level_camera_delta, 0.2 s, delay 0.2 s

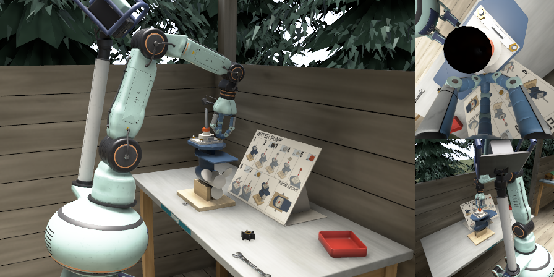R 47 314 1642, -18 98 6, 78 10 62, 0, tips 0 -5 142, 7 5 145, -7 5 145. Base. Camera 1313, 0 20 98, 100 0 0

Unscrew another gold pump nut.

R499504500513396488500t500503499i489494493m510493494 B500500500
